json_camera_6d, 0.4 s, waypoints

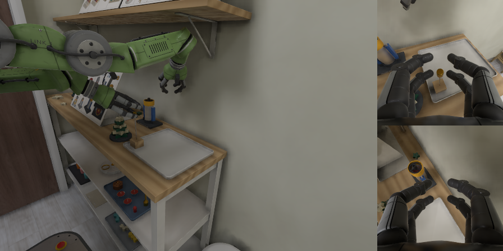R -80 -171 835, -24 42 88, 96 -5 29, 27, tips 18 -21 146, 18 22 147, -18 22 147, -18 -21 147. L -204 -61 708, 75 36 55, 41 39 -83, 25, tips 18 20 147, 18 -21 147, -18 -21 147, -18 21 146. Base. Camera 403, 7 -91 -40
{"right": {"position": [-0.080, -0.171, 0.835], "rotation": [-0.163, -0.907, 0.388, 0.957, -0.050, 0.286], "gripper": 0.027, "thumb": [0.018, -0.021, 0.146], "index": [0.018, 0.022, 0.147], "middle": [-0.018, 0.022, 0.147], "ring": [-0.018, -0.021, 0.147]}, "left": {"position": [-0.204, -0.061, 0.708], "rotation": [0.511, -0.847, -0.143, 0.411, 0.387, -0.825], "gripper": 0.025, "thumb": [0.018, 0.020, 0.147], "index": [0.018, -0.021, 0.147], "middle": [-0.018, -0.021, 0.147], "ring": [-0.018, 0.021, 0.146]}, "base": [0.000, 0.000, 0.000]}

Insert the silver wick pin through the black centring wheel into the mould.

{"right": {"position": [-0.080, -0.171, 0.835], "rotation": [-0.163, -0.906, 0.389, 0.957, -0.050, 0.285], "gripper": 0.027, "thumb": [0.018, -0.021, 0.146], "index": [0.018, 0.021, 0.147], "middle": [-0.018, 0.022, 0.147], "ring": [-0.018, -0.022, 0.147]}, "left": {"position": [-0.204, -0.061, 0.708], "rotation": [0.511, -0.848, -0.143, 0.411, 0.387, -0.826], "gripper": 0.009, "thumb": [0.018, 0.011, 0.147], "index": [0.018, -0.013, 0.147], "middle": [-0.018, -0.013, 0.147], "ring": [-0.018, 0.013, 0.147]}, "base": [0.000, 0.000, 0.000]}
